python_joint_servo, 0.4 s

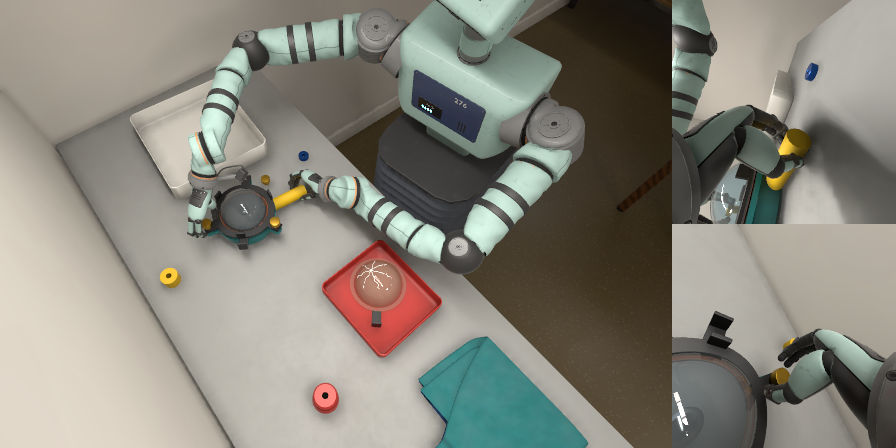R joints 75 65 -64 82 89 -58 37, 651 -279 86, 0 1 -100, 96 27 0, 38, tips 13 14 104, 17 65 105, 3 65 105. L joints 79 18 -83 94 38 -27 21, 412 -214 24, 36 -40 -84, 19 92 -35, 25, tips 15 -20 104, 20 -57 105, 7 -58 105. Torso joints 196. Base. Camera 816 268 979, -37 -31 -88, -66 75 1
right.servo_j([1.302, 1.131, -1.111, 1.426, 1.558, -1.015, 0.652])
right.gripper.move(0.038)
right.move_thumb(0.013, 0.014, 0.104)
right.move_index(0.017, 0.065, 0.105)
right.move_middle(0.003, 0.065, 0.105)
left.servo_j([1.371, 0.307, -1.449, 1.638, 0.663, -0.474, 0.360])
left.gripper.move(0.025)
left.move_thumb(0.015, -0.020, 0.104)
left.move_index(0.020, -0.057, 0.105)
left.move_middle(0.007, -0.058, 0.105)
torso.move(0.196)
base.move(0.000, 0.000, 0.000)

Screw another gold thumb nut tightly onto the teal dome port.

right.servo_j([1.285, 1.071, -0.965, 1.208, 2.024, -1.165, -0.136])
right.move_index(0.017, 0.064, 0.105)
left.servo_j([1.368, 0.305, -1.449, 1.637, 0.664, -0.480, 0.365])
left.gripper.move(0.010)
left.move_thumb(0.025, -0.072, 0.065)
left.move_index(0.016, -0.019, 0.083)
left.move_middle(0.004, -0.036, 0.095)
